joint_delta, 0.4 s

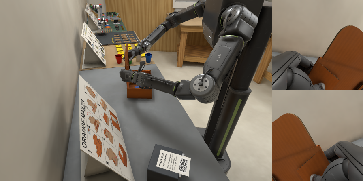R joints 54 47 -89 87 46 14 95, 560 -80 969, 3 95 -31, 100 -2 4, 2, tips 11 33 102, 17 49 104, 3 49 104, -10 48 103, -23 48 92. L joints 31 41 -54 91 109 -11 17, 553 68 970, 5 -95 -31, -100 -5 0, 2, tips 12 -35 102, 16 -49 104, 3 -50 104, -11 -49 102, -23 -50 92. Torso joints 823. Base. Camera 428 978 1463, 7 -82 -57, -100 -8 -1

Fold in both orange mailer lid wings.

R568499410491475536576503t501500500i500502500m500502500r500502500l500502500 L495508495514496508505502t500502500i500499500m499499500r500499500l500499500
